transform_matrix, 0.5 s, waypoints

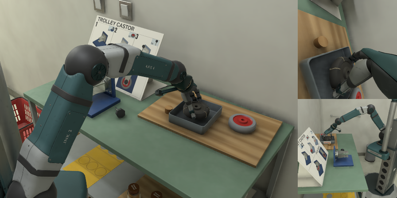R 500 488 921, 39 -10 -92, 23 97 -1, 94, tips 14 -10 124, 21 100 125, 4 100 126. Base. Camera 357 -485 1550, -3 85 -52, 100 4 1
matrix: -0.893 0.226 0.390 0.500 0.204 0.974 -0.097 0.488 -0.402 -0.007 -0.916 0.921; gripper: 0.094; thumb: 0.014 -0.010 0.124; index: 0.021 0.100 0.125; middle: 0.004 0.100 0.126
base: 0.000 0.000 0.000

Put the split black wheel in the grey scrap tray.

matrix: -0.893 0.226 0.390 0.500 0.205 0.974 -0.096 0.488 -0.402 -0.006 -0.916 0.901; gripper: 0.079; thumb: 0.015 0.020 0.128; index: 0.020 0.080 0.127; middle: 0.004 0.090 0.126
